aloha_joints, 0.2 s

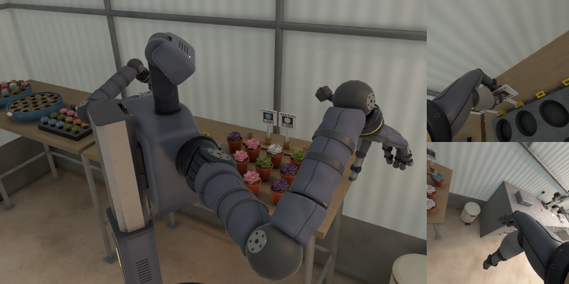R joints 62 100 -19 113 101 -92 20, 364 -450 389, 0 0 -100, 100 0 0, 96, tips 15 -12 123, 21 106 124, 4 106 125, -13 107 122, -28 104 102. L joints 112 129 -92 100 76 -68 5, 238 714 177, 4 3 -100, -82 -58 -5, 0, tips 15 -41 124, 24 -53 126, 6 -54 125, -10 -42 56, -22 -41 51. Torso joints 649. Base. Camera -246 -939 875, 36 79 -49, 89 -44 -6
[1.947, 2.254, -1.597, 1.749, 1.321, -1.184, 0.086, 0.00, 0.015, -0.041, 0.124, 0.024, -0.053, 0.126, 0.006, -0.054, 0.125, -0.010, -0.042, 0.056, -0.022, -0.041, 0.051, 1.087, 1.753, -0.328, 1.977, 1.769, -1.614, 0.342, 1.00, 0.015, -0.012, 0.123, 0.021, 0.106, 0.124, 0.004, 0.106, 0.125, -0.013, 0.107, 0.122, -0.028, 0.104, 0.102, 0.649, 0.000, 0.000, 0.000]

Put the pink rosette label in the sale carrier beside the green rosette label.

[1.947, 2.248, -1.631, 1.724, 1.329, -1.163, 0.077, 0.00, 0.017, -0.057, 0.118, 0.022, -0.045, 0.122, 0.005, -0.047, 0.121, -0.010, -0.043, 0.055, -0.021, -0.041, 0.052, 1.088, 1.755, -0.331, 1.977, 1.770, -1.612, 0.341, 1.00, 0.015, -0.012, 0.123, 0.021, 0.106, 0.124, 0.004, 0.106, 0.125, -0.013, 0.107, 0.122, -0.028, 0.104, 0.102, 0.649, 0.000, 0.000, 0.000]
